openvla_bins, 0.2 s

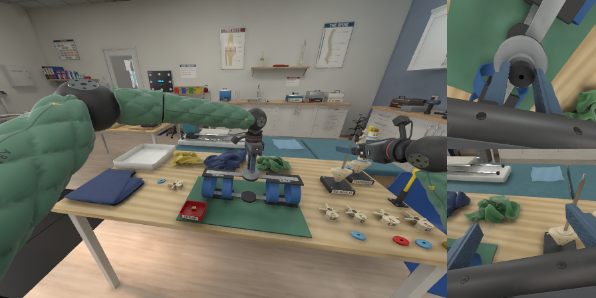R 498 -13 566, -5 -12 99, 98 -19 2, 110. L 125 74 673, 0 91 40, -9 -40 91, 31. Base. Camera 536, 0 -91 -41

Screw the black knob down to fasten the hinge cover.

128 128 128 128 128 128 255 128 128 128 128 128 128 0 128 128 128
